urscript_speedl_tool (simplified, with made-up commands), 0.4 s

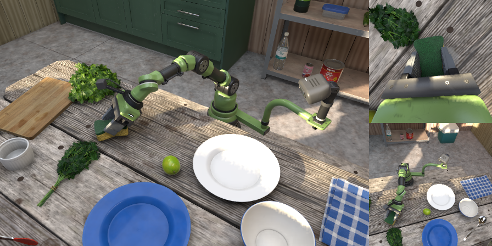R -228 588 640, -70 68 -22, -30 0 95, 46. Camera 626, 0 67 74, 100 0 0

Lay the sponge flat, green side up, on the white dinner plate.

speedl(in_tool([0.014, -0.082, -0.144, 0.16, 0.00, -0.16]), a=5)
rq_move(133)
